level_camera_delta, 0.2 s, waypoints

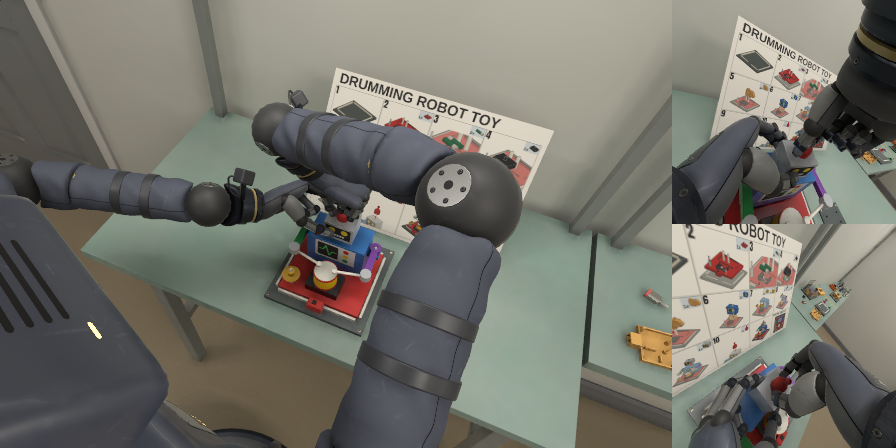R 46 623 492, 0 100 1, 100 0 -3, 10, tips 15 29 124, 15 63 126, 7 45 62, -10 43 56, -22 42 51. L 27 659 498, 84 42 -35, -38 0 -92, 38, tips 15 -21 125, 23 -75 126, 6 -75 125, -10 -43 56, -22 -41 51. Base. Camera 1591, 4 80 60, 100 -5 0

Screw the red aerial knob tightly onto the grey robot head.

R499499500499540500490t501506499i501494499m500500500r500500500l500500500 L500500500500500500485t501475493i499513498m500512497r500500500l500500500 B500500500
